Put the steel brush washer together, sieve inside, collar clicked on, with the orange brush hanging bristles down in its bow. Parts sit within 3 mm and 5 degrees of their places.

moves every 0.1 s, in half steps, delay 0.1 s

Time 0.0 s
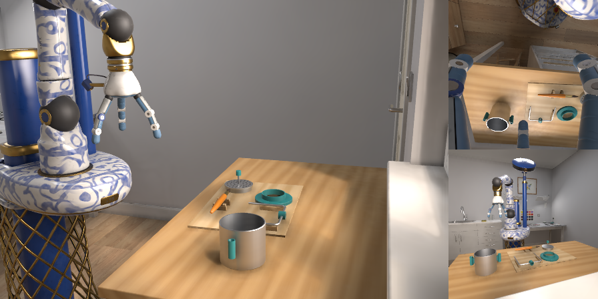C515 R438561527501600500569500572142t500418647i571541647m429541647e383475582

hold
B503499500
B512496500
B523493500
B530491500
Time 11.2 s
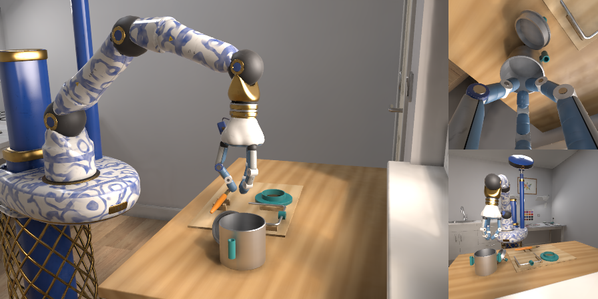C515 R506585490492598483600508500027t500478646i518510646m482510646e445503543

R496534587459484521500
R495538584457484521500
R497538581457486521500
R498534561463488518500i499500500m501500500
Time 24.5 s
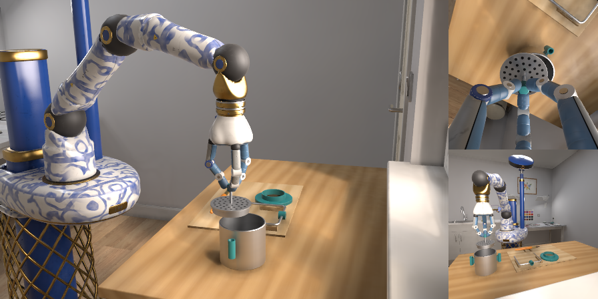C515 R504580481499600502595502469010t500488646i511507646m488507646e441507530

R522502491
hold
hold
hold
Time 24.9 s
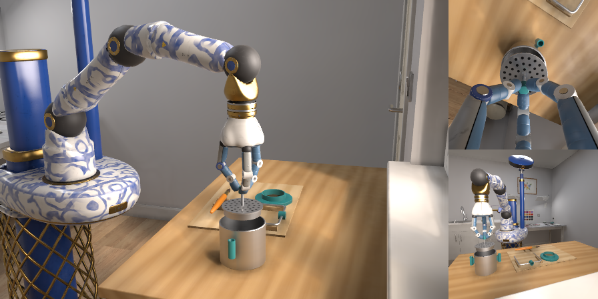C515 R507580480500600501594501467010t500488646i511507646m488507646e443510529

R500522500
R498546499499500497500
R498562499
R499568502i487493492
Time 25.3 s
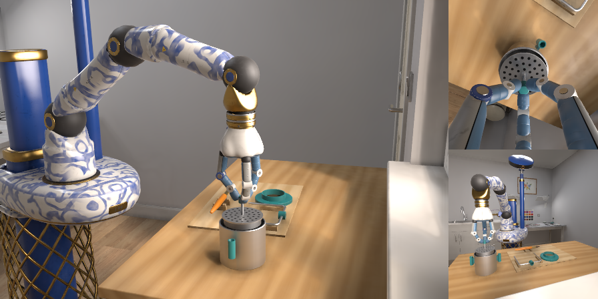C515 R507589480501600501594500467010t500488646i511507646m488507646e444511529

R502568501
R500562500
R498548499
R500530500
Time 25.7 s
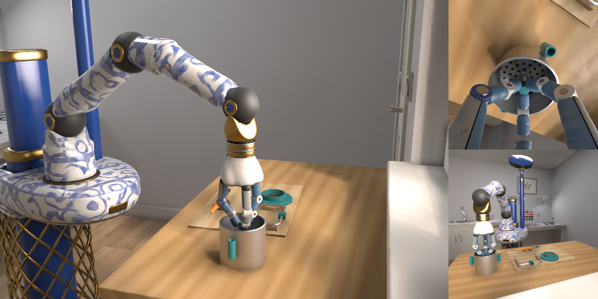C515 R507603480501600501594500467010t500488646i511507646m488507646e446515527

R500514500
hold
hold
hold
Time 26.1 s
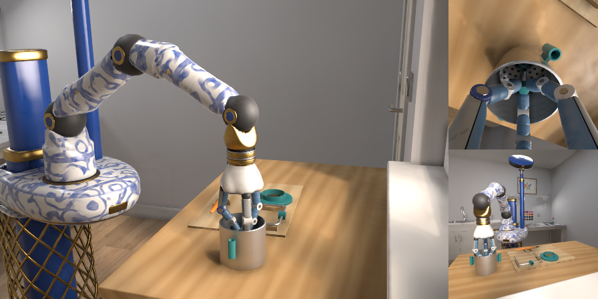C515 R507605480501600501594499467010t500488646i511507646m488507646e446515527

hold
Rt500505498i493496497m506496497
Rt500501500i499500500m501500500
Rt500499500i501500500m499500500
Rt500498500i501501500m499501500
Rt500498499i502501499m498501499
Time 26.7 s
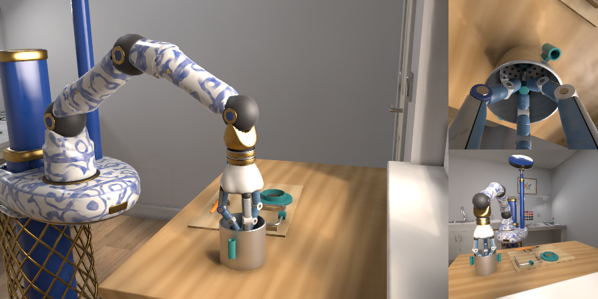C515 R507605480501600501594499467014t500487647i513508647m486508646e446515527

Rt500497499i502501499m498501499
Rt500498500
Rt500497500m499500500
R500500500m499500501
hold
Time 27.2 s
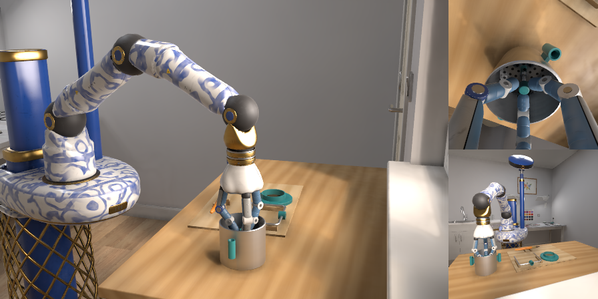C515 R507605480501600501594499467019t500483646i514509646m485509646e446515527

hold
R500476500t500496501i504502501m496502501
R499452502t500491501i509505501m490506501
R502436510t500485500i513507500m486508500
R509432527500502500500t500483500i516509500m484509500
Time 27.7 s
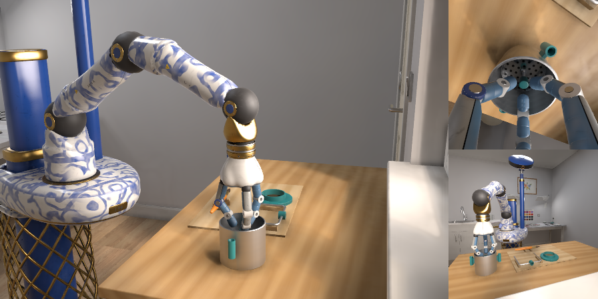C515 R507598480501600501594499467030t500477647i519512646m479512647e444512529

R521450563501506503500t500482500i517509500m484509500
R531474599501510503500t500484500i515508500m487508500
R538496616499510502500
R538512620500510500500
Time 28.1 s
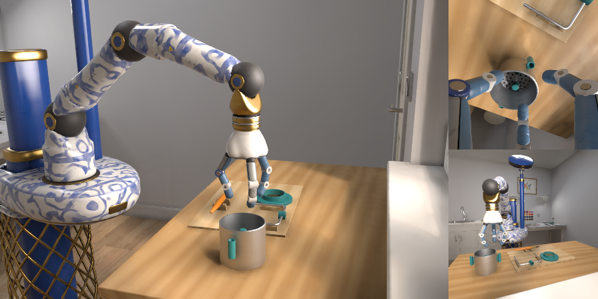C515 R512589496500600500593500462071t500456647i537521646m462522647e445506539

R536522619500508500500e519490562
R537526617500508500500
R537528617500508500500
R537532617502508501500
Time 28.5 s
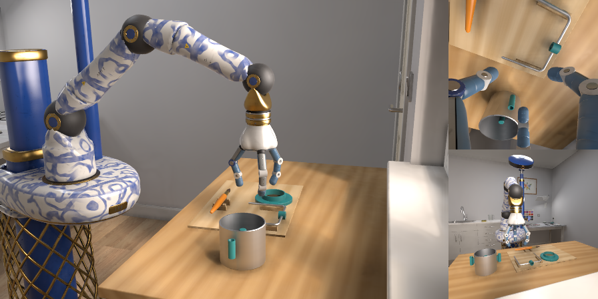C515 R521594523500600500590500456077t500453647i540523646m460523647e450505552

R537532617500508500500
R537532617500508500500
R534528611500508500500
R532524601500506500500
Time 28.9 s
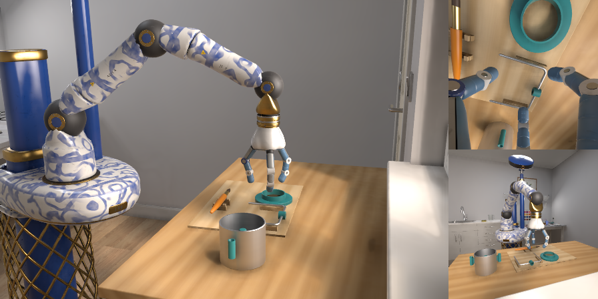C515 R529601549499600500587500450078t500453647i540523646m460523647e456509564

R525516578
R516510554
R509504528501502498500
hold
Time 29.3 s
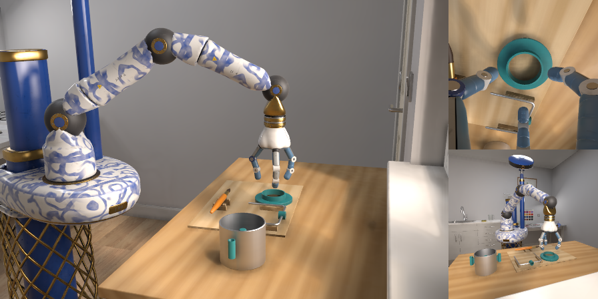C515 R534604564499600500586501449078t500453647i540523646m460524647e459513570

hold
hold
R499524497500498500500
R499548497
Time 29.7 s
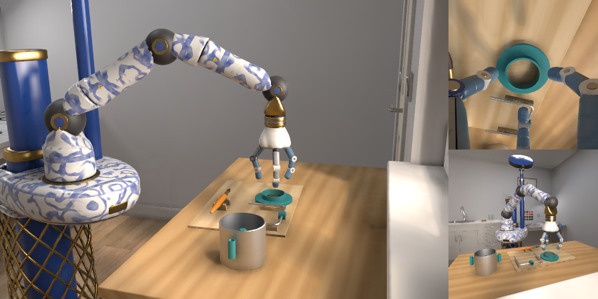C515 R534605565500600500585500448078t500453647i540523646m460524647e459514569

R501552498
R498542499
R498522499
hold
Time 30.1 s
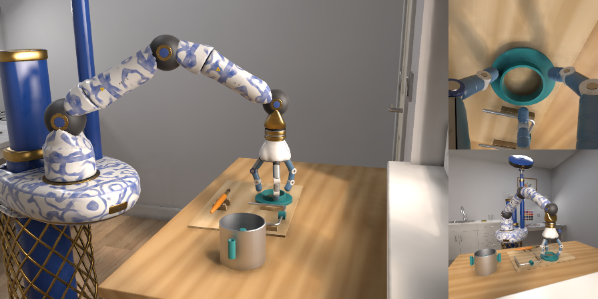C515 R534615564499600500586500449078t500453647i540523646m460524647e461517569

R501500498
hold
R500500500t500503500i498499500m502498500
Rt500505500i496498500m504497500
Rt500505500
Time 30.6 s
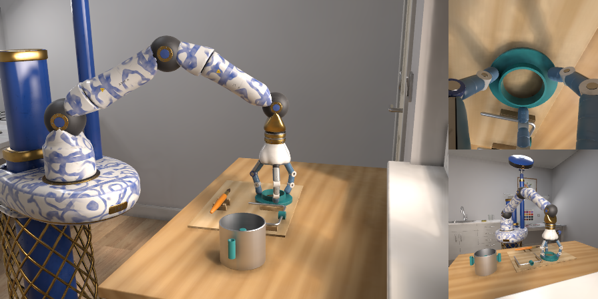C515 R534616564500600500586500449074t500455647i539522646m461522647e461517569

Rt500505500i496498500m504498500
Rt500505500i496498500m505498500
Rt500505500i496498500m505498500
Rt500501500i500500501m504498500
Rt500511497i486492497m514492496
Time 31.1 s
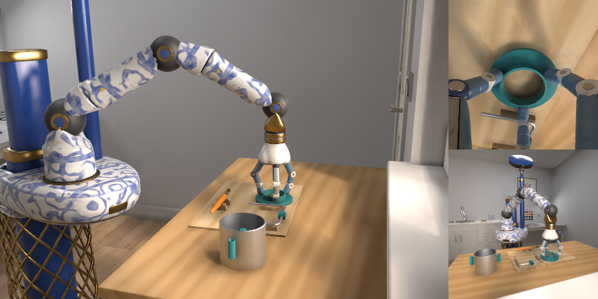C515 R534616564500600500586500448065t500460647i536521647m465520647e461517569

Rt500523493i472483490m527484489
Rt500532487i461477480m537478480
Rt500531488
Rm536479482
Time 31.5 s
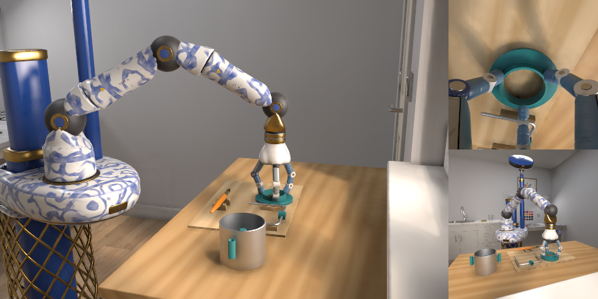C515 R534616564500600500586500449061t500462646i534521646m467519646e461517569

Ri463478481
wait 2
R500476500
R498450495
R493426477
R487412456502502501500
